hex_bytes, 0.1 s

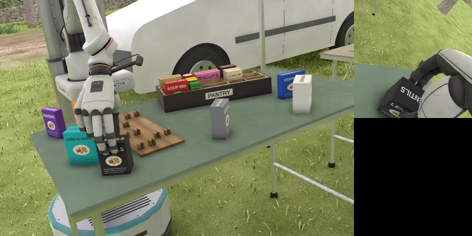R -233 401 947, 0 100 0, -6 0 -100, 56, tips 22 28 176, 34 105 178, 9 105 178, -14 57 94, -30 55 84. Base. Camera 491, -4 34 94, 99 12 0

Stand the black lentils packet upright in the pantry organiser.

800800800800800800B587FF8267FA8008008008008008008018007E87FE8007F2800800800
